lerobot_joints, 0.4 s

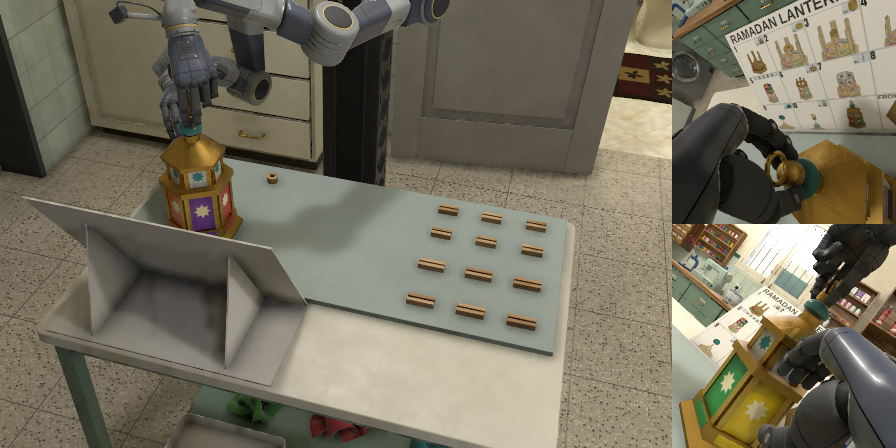R joints 73 5 -58 117 63 -60 -49, 491 -139 983, 56 41 -72, 58 42 69, 50, tips 14 15 124, 21 79 125, 4 79 125, -12 80 122, -27 82 109. L joints -23 95 -63 39 32 -112 85, 584 -83 1113, 0 0 -100, -76 -65 0, 21, tips 15 -29 124, 24 -65 126, 6 -65 125, -10 -40 66, -22 -39 60. Torso joints 571. Base. Camera 1598 582 1813, -73 -27 -63, -35 94 1
{"right_j1.pos": 73.1, "right_j2.pos": 4.7, "right_j3.pos": -58.2, "right_j4.pos": 116.7, "right_j5.pos": 63.2, "right_j6.pos": -60.3, "right_j7.pos": -49.1, "right_grip.pos": 52, "right_thumb_x.pos": 14.4, "right_thumb_y.pos": 14.5, "right_thumb_z.pos": 124.4, "right_index_x.pos": 21.0, "right_index_y.pos": 79.3, "right_index_z.pos": 125.3, "right_middle_x.pos": 4.0, "right_middle_y.pos": 79.1, "right_middle_z.pos": 124.8, "right_ring_x.pos": -12.4, "right_ring_y.pos": 80.1, "right_ring_z.pos": 121.7, "right_little_x.pos": -27.3, "right_little_y.pos": 81.9, "right_little_z.pos": 109.3, "left_j1.pos": -23.5, "left_j2.pos": 95.2, "left_j3.pos": -62.9, "left_j4.pos": 38.7, "left_j5.pos": 31.7, "left_j6.pos": -112.5, "left_j7.pos": 85.2, "left_grip.pos": 22, "left_thumb_x.pos": 15.3, "left_thumb_y.pos": -28.6, "left_thumb_z.pos": 124.0, "left_index_x.pos": 24.2, "left_index_y.pos": -64.8, "left_index_z.pos": 125.5, "left_middle_x.pos": 6.4, "left_middle_y.pos": -64.6, "left_middle_z.pos": 125.2, "left_ring_x.pos": -9.8, "left_ring_y.pos": -40.4, "left_ring_z.pos": 66.1, "left_little_x.pos": -21.6, "left_little_y.pos": -39.1, "left_little_z.pos": 59.8, "t1.pos": 570.6, "forward.pos": 0.0, "left.pos": 0.0, "turn_left.pos": 0.0}

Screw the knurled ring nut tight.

{"right_j1.pos": 73.1, "right_j2.pos": 4.8, "right_j3.pos": -58.2, "right_j4.pos": 116.7, "right_j5.pos": 63.1, "right_j6.pos": -60.3, "right_j7.pos": -49.0, "right_grip.pos": 52, "right_thumb_x.pos": 14.5, "right_thumb_y.pos": 14.2, "right_thumb_z.pos": 124.4, "right_index_x.pos": 20.9, "right_index_y.pos": 79.5, "right_index_z.pos": 125.3, "right_middle_x.pos": 4.1, "right_middle_y.pos": 79.2, "right_middle_z.pos": 124.9, "right_ring_x.pos": -12.5, "right_ring_y.pos": 80.4, "right_ring_z.pos": 121.7, "right_little_x.pos": -27.3, "right_little_y.pos": 81.9, "right_little_z.pos": 109.3, "left_j1.pos": -15.8, "left_j2.pos": 93.4, "left_j3.pos": -63.1, "left_j4.pos": 51.7, "left_j5.pos": 36.4, "left_j6.pos": -106.9, "left_j7.pos": 74.1, "left_grip.pos": 0, "left_thumb_x.pos": 19.5, "left_thumb_y.pos": -65.8, "left_thumb_z.pos": 107.0, "left_index_x.pos": 20.7, "left_index_y.pos": -44.0, "left_index_z.pos": 117.6, "left_middle_x.pos": 5.5, "left_middle_y.pos": -45.7, "left_middle_z.pos": 116.3, "left_ring_x.pos": -9.8, "left_ring_y.pos": -40.4, "left_ring_z.pos": 63.1, "left_little_x.pos": -20.6, "left_little_y.pos": -39.1, "left_little_z.pos": 56.8, "t1.pos": 570.3, "forward.pos": -0.2, "left.pos": 0.2, "turn_left.pos": 0.0}
